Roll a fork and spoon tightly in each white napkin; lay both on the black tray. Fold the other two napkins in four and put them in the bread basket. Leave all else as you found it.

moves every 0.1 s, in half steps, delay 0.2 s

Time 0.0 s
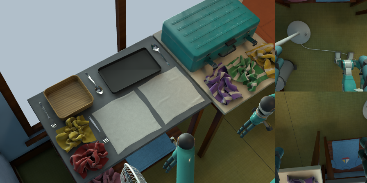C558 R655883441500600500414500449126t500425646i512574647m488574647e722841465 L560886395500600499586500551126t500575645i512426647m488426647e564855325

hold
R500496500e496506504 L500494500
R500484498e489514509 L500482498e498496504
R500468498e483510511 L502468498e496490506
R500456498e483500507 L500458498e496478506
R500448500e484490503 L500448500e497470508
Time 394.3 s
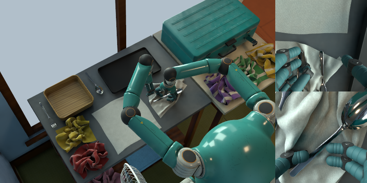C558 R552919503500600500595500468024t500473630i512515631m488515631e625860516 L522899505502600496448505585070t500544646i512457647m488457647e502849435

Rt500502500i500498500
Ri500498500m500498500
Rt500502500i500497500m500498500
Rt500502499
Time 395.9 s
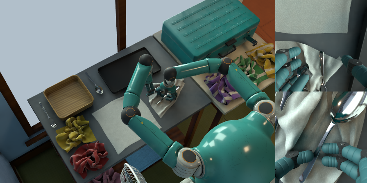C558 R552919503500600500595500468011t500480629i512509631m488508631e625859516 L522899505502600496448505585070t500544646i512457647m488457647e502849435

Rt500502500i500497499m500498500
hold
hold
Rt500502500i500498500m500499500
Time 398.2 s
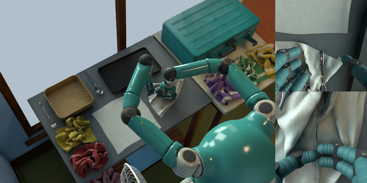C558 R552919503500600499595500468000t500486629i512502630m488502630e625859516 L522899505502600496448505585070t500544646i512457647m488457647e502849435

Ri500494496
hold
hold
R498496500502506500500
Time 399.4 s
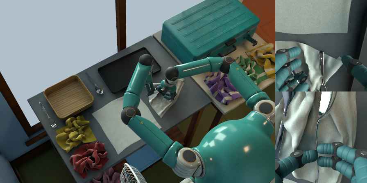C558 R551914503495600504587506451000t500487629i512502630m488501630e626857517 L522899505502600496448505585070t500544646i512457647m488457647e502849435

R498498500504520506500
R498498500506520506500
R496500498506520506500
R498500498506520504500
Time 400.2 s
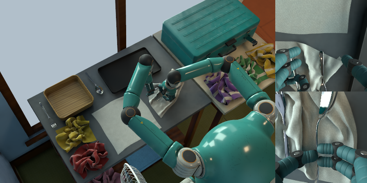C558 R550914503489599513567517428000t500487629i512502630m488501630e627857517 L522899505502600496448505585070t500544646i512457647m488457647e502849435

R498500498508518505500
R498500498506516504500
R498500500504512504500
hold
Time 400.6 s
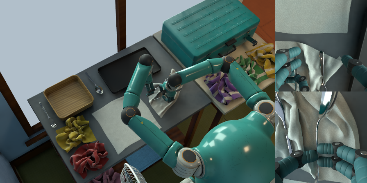C558 R550914503488597519557523421000t500487629i512502630m488501630e626857517 L522899505502600496448505585070t500544646i512457647m488457647e502849435

hold
R500500498
hold
hold
hold
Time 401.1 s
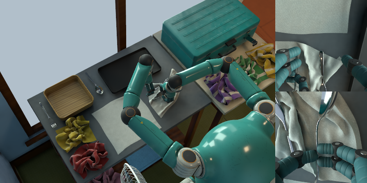C558 R549914503487597522550526418000t500487629i512502630m488501630e626857517 L522899505502600496448505585070t500544646i512457647m488457647e502849435

R513490493
R527482484500498500500
R544484479500494500500
R554492476500492498500
R560498475500490498500
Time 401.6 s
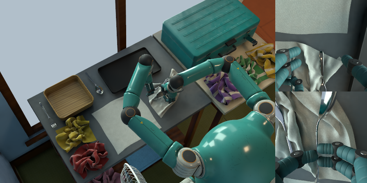C558 R552912501486597522551526418000t500487629i512502630m488501630e628856518 L521899505502600496448505585070t500544646i512457647m488457647e502849435

R564500473500488500500
R566500475500488500500
R564500477500490498500e545492514
R560506477500492498500e541494511
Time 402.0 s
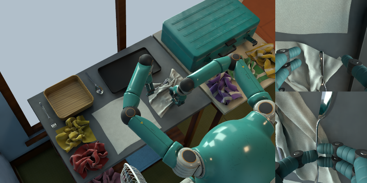C558 R565911495485596521557526422000t500487629i512502630m488501630e637856521 L521899505503600496448505585070t500544646i512457647m488457647e502849435

R558512478498494500500
R545518483
R531518488
R517512493500500498500
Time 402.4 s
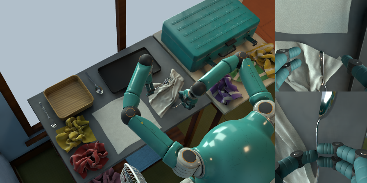C558 R578912490483596520562526426000t500487629i512502630m488501630e646855524 L522899505503600496448505585070t500544646i512457647m488457647e502849435

hold
hold
hold
R500502500
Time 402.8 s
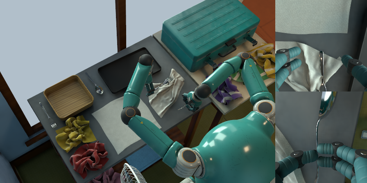C558 R582914489484597520562526426000t500487629i512502630m488501630e649857524 L522899505502600496448505585070t500544646i512457647m488457647e502849435

R500504500
R500506500
R500506500
hold
R500504498
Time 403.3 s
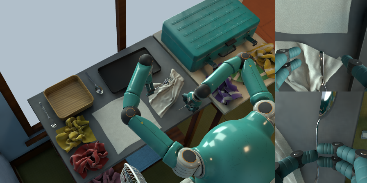C558 R582915489484597520562526426000t500487629i512502630m488501630e649857524 L522899505502600496448505585070t500544646i512457647m488457647e502849435

R500506498
R500506500
R500506500
R500506500
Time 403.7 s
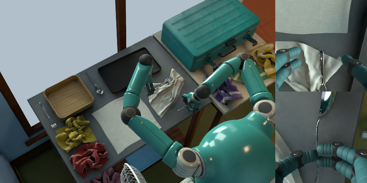C558 R582916488484597520562526426000t500487629i512502630m488501630e649858524 L522899505502600496448505585070t500544646i512457647m488457647e502849435

R498506500
R498506500
R500504500
hold
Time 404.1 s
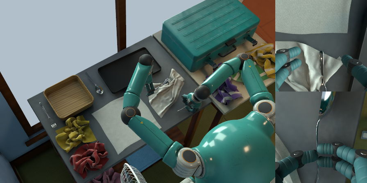C558 R582918488484597520562526426000t500487629i512502630m488501630e649859524 L522899505502600496448505585070t500544646i512457647m488457647e502849435

hold
R498500506
R493500512
hold
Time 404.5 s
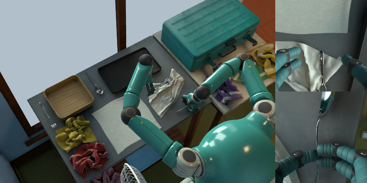C558 R582918489484597520562526426000t500487629i512502630m488501630e649859524 L522899505502600496448505585070t500544646i512457647m488457647e502849435

hold
hold
Rt500504497i500497498m500497498
Rt500500501i500499500m500499500
Rt500498500i500501500m500501500
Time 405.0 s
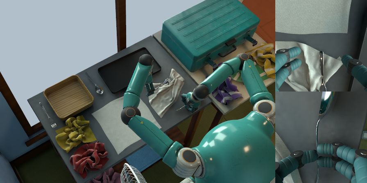C558 R581918490484597520562526426000t500487629i512502630m488501630e649859524 L522899505502600496448505585070t500544646i512457647m488457647e502849435

Rt500497500i500503500m500503500
Rt500496499i500504499m500504499
Rt500492500i500513499m500513500
Rt500485500i500522499m500520500
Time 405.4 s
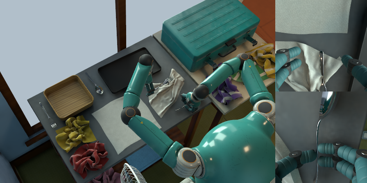C558 R581918490484597520562526426002t500484630i512504631m488503630e649859524 L522899505502600496448505585070t500544646i512457647m488457647e502849435

Rt500484501i500521500m500523501
Rt500490500i500516500
Rt500498500m500510500
Ri500503500
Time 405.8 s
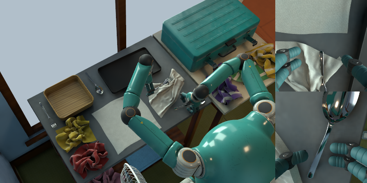C558 R581918490484597520562526426037t500469630i512524630m488522631e649859524 L522899505502600496448505585070t500544646i512457647m488457647e502849435

hold
Rt500501499
hold
hold
hold
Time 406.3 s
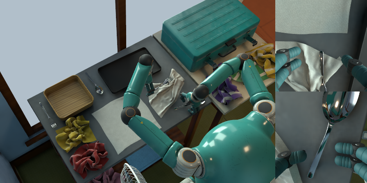C558 R581918490484597520562526426042t500469629i512529630m488529630e649859524 L522899505502600496448505585070t500544646i512457647m488457647e502849435

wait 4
R500480500
R500458500
R500446502498500500500
R498448506496500498500
R488454519492500493500
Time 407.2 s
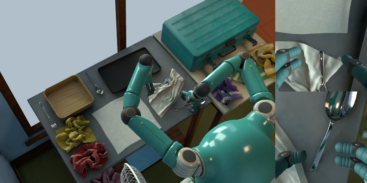C558 R581912490484597520562526426042t500469629i512529630m488529630e649856524 L522899505502600496448505585070t500544646i512457647m488457647e502849435

R479462535489500489500
R468470554487502489500
R461478567489502491500
R463486565490500493500
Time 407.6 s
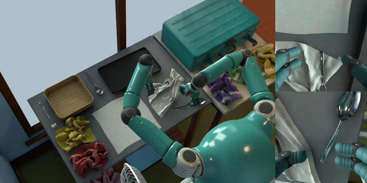C558 R578903495489598514563517424042t500469629i512529630m488529630e649851524 L522899505502600496448505585070t500544646i512457647m488457647e502849435

R472494550492500493500
R484498527
hold
R500500502
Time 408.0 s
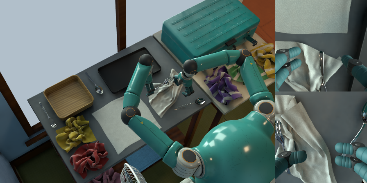C558 R572901507495600506563508423042t500469629i512529630m488529630e646850524 L522899505502600496448505585070t500544646i512457647m488457647e502849435

hold
Rt500500501i500500501
Rt500496506i500506506m500505506
Rt500486513i500519514m500519514
Rt500466516i500535516m500535516
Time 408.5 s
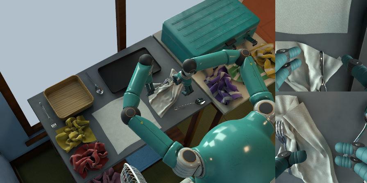C558 R571901508495600507563509423043t500469629i512529631m488529631e645850524 L522899505502600496448505585070t500544646i512457647m488457647e502849435

Rt500465512i500538510m500538510
Rt500473504
Rt500484499i500513499m500513499
Ri500504500m500504500
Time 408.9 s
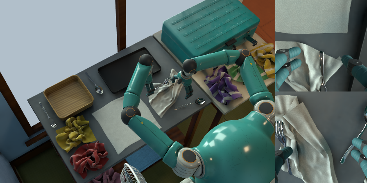C558 R571901508495600507563509423113t500436647i512566647m488566647e645850523 L522899505502600496448505585070t500544646i512457647m488457647e502849435

hold
R500500502t500504500i500495500m500495500 Lt500496500i500504500m500504500
R493500512498500500500t500513500i500488500m500488500 Lt500488500i500512500m500512500
R484500523496502498500i500488500m500488500 L500502502
R477500534494502496500t500510500i500489500m500489500e478494494 L500506504t500488500i500512500m500512500
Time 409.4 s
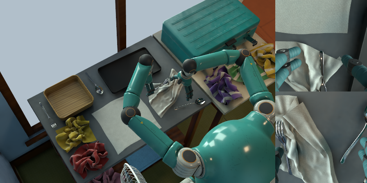C558 R571901508495600507563509423126t500426646i512573647m488573647e645850524 L522899505502600496448505585069t500544646i512457647m488458647e502849435

R475502544494500494500t500507500i500489500m500489500 L500508506502500500500t500488500i500512500m500511500
R472504548492500495500t500505500i500489500m500489500 L499508508t500492498i500506499m500506499
R472506546492502495500t500505500i500489500m500489500 L499510510t500497500i500503500m500503500
R474504546494502496500t500506500i500489500m500489500 L499508512502500502500t500494499i500505499m500505499
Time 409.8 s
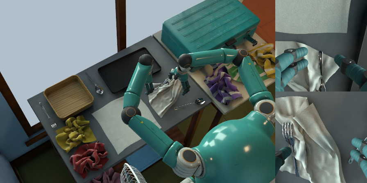C558 R567901515498600503563504422101t500440646i512558647m488558647e641849523 L521900506502600497448504585041t500530646i512471647m488471647e502848436

R474506546494502494500t500507500i500489500m500489500 L499508512502498500500t500485496i500512497m500512497
R476508546494500496500t500508500i500489500m500489500 L501510512502494496500t500497499i500503499m500503499
R480510547496500498500t500509500i500488500m500488500 L503512516504488494500t500503501i500499501m500499501
R487512539498500498500t500509500i500488500m500488500 L505512516504488494500
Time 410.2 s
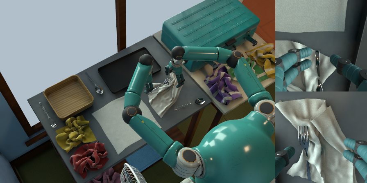C558 R562902525502600497562496421081t500447646i512545647m488545647e634850520 L521902508502600497447503585026t500521644i512478646m488478646e503849437

R492510527t500509500i500488500m500488500 L503510512502492496500
R497504514t500508500i500495500m500495500 L502506506502496498500
R500502506t500511500i500494500m500494500
Rt500512500
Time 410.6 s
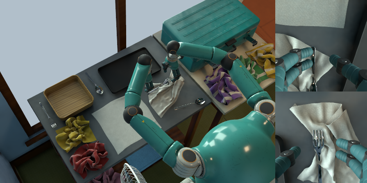C558 R559904533504600494562493422058t500457646i512532647m488532647e628851518 L522904511506600500441504581028t500523645i512478647m488478647e505851438

Rt500505500i500498500m500498500
Rt500504499i500495499m500495499
Rt500504500i500499500m500499500
Rt500506499i500496499m500496499
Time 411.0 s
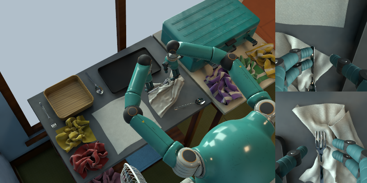C558 R558905533504600495562494422041t500468646i512527647m488527647e628851518 L522905512506600501441503581029t500524645i512478647m488478647e504851438

Rt500510497i500494498m500494498
Rt500501500i500501500m500501500
hold
hold
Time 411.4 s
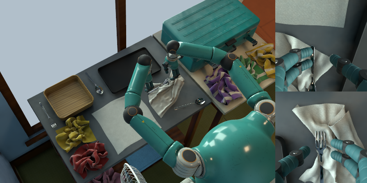C558 R558905533504600495562494422032t500474645i512523646m488523646e628851518 L522905512506600501441503581029t500524645i512478647m488478647e504851438

hold
hold
R500500500498502498500t500502500i500499500m500499500e494508500 L509500493500502502500t500498500i500502500m500502500e494508500
R500500500496502496500t500507498i500495499m500495499 L515502485498504502500t500494499i500505499m500505499
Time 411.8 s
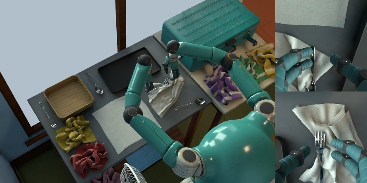C558 R558905533504600495562494422035t500473646i512526646m488525646e628851518 L522905512506600501441503581029t500524645i512478647m488478647e504851438

R498504498494502496500t500503499i500498500m500498500 L522506478498506502500t500498499i500502499m500502499
R494502498494502496500t500507498i500495499m500495499 L526506476498508504500t500500501i500501500m500501500
R496512496494502494500t500498501i500501501m500501501 L528516474498508504500t500502501i500498501m500498501
R494514496494504494500 L528516476498508504500
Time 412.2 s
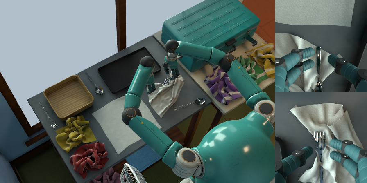C558 R558905533506599491560489421028t500477644i512523646m488523646e626852517 L526905508504600500444503583022t500520645i512481646m488481646e503853437

R494516496492502495500 L528516476498506504500i500499500m500499500
R494518496492502495500i500501500m500501500 L528518476
R494524496492500495500 L521524482
R494528496494500496500 L513528491
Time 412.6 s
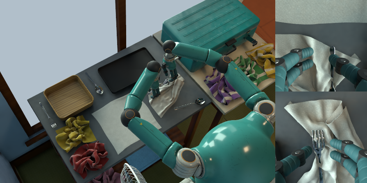C558 R557908532510599486558483421030t500476645i512523647m488523647e621854515 L532909502501600498448502585026t500522646i512479647m488479647e502854435

R498528498 L504528496
R500522500 L502522498
R500512500 L500514500
hold
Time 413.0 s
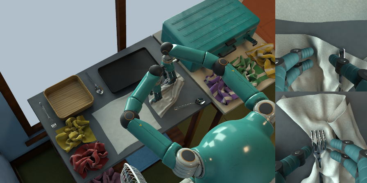C558 R557913531513598483558479421031t500475645i512524647m488523647e618857513 L534914500501600498448503585026t500522646i512479646m488479646e501857434

R500500500 L500500500
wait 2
L500502500
L500504500
L500506500
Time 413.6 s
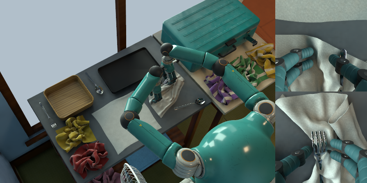C558 R557914531512598483558479421031t500475645i512524647m488523647e618857513 L534915500501600498448503585026t500522646i512479646m488479646e501858434

L500504500
L500504500
L500504500
L500504500
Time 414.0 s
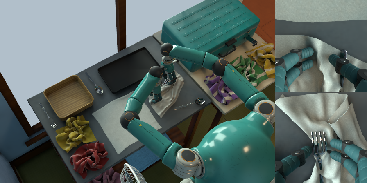C558 R557914531512598483558479421031t500475645i512524647m488523647e618857513 L534916500501600498448503585026t500522646i512479646m488479646e501858434

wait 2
Lt500495500i500505500m500505500
hold
Lt500495500
L500504498t500495500i500505500m500505500
L500506498t500495500i500505500m500505500
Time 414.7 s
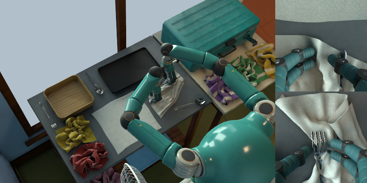C558 R557914531512598483558479421031t500475645i512524647m488523647e618857513 L534916501501600498448502585020t500519645i512482647m488482647e501859434

Li500505500m500505500
L500504498t500496500i500505500m500505500
Lt500496500i500505500m500505500
Lt500496500i500505500m500505500
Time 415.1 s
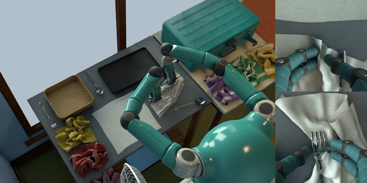C558 R557914531512598483558479421031t500475645i512524647m488523647e618857513 L534917501501600498448502585009t500513645i512487647m488487647e501859434

L500506500t500496500i500505500m500505500
Lt500496500i500505500m500505500
L500504500i500505500m500505500
Lt500496500i500505500m500505500
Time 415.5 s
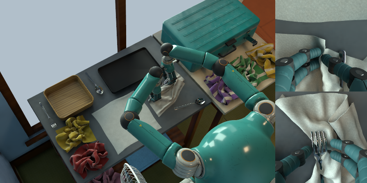C558 R557914531512598483558479421031t500475645i512524647m488523647e618857513 L534917500501600498448502585000t500508645i512492646m488492646e501859434

Lt500501500i500506500m500506500
Lt500495498i500505498m500505498
Lt500484492i500513494m500513494
Lt500474485i500519489m500519489
L500504500t500472484i500521488m500521488
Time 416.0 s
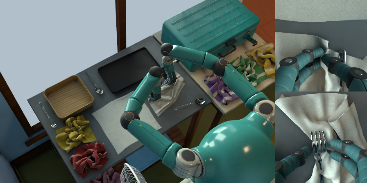C558 R557914531512598483558479421031t500475645i512524647m488523647e618857513 L534916500501600498448502585000t500509646i512496647m488496647e501859434

hold
L500504498
Lt500474484
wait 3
L500506500
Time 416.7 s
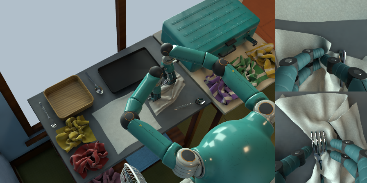C558 R557914531512598483558479421031t500475645i512524647m488523647e618857513 L534916501501600498448502585000t500507645i512497647m488497647e501859434

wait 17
Rt500504500i500496500m500496500
Rt500505500i500495500m500495500
Rt500505500i500495500m500495500
Rt500505500i500495500m500495500
Rt500505500i500495500m500495500
Rt500500499i500499500m500495500
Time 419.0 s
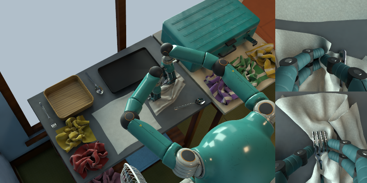C558 R557914531512598483558479421022t500480646i512520647m488519647e618857513 L534916501501600498448502585000t500507645i512497647m488497647e501859434

Rt500499500m500495500
Rm500498500
Rt500508498i500494498m500496498
hold
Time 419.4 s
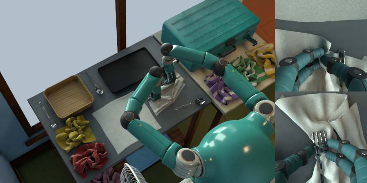C558 R557914531512598483558479421020t500480646i512519647m488515647e618857513 L534916501501600498448502585000t500507645i512497647m488497647e501859434

Ri500494498
Rt500507498i500493498m500497499
Rt500507498m500496499
Rt500508497i500492497m500495498
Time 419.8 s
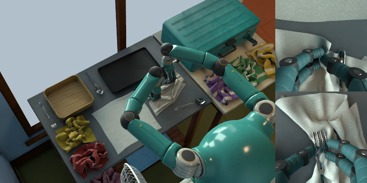C558 R557914531512598483558479421016t500483645i512518647m488514646e618857513 L534916501501600498448502585000t500507645i512497647m488497647e501859434

Rt500507497i500493498m500495498
Rt500506498i500495499m500495499
Ri500496499m500495499
Rt500505499i500495499m500495499
